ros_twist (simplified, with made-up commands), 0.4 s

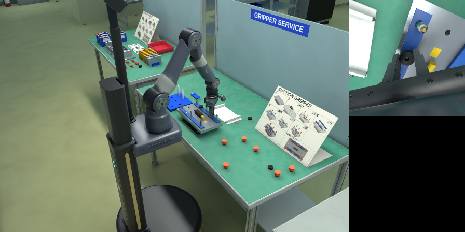R 448 47 91, 0 0 -100, -80 -61 0, 28. Base. Camera -480 -1325 1140, 37 76 -54, 88 -47 -5

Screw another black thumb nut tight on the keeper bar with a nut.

twist: {linear: {x: -0.001, y: 0.000, z: -0.003}, angular: {x: 0.00, y: 0.00, z: -2.10}}
gripper: {position: 0.000}
cmd_vel: {linear: {x: 0.000, y: 0.000}, angular: {z: 0.000}}
